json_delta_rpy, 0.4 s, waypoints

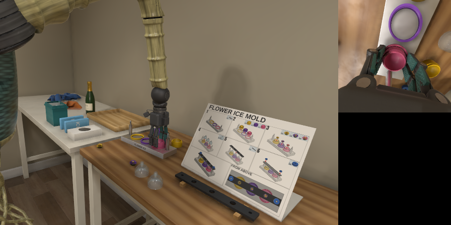R 681 -281 55, 1 0 -100, 98 -22 1, 56. Base. Camera -172 -769 451, 86 44 -25, 47 -88 6

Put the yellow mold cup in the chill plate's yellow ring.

{"arm": {"position": {"x": -0.5, "y": -0.2, "z": 2.2}, "rotation": {"roll": -0.5, "pitch": 0.2, "yaw": 0.0}, "grip": 0.68}}
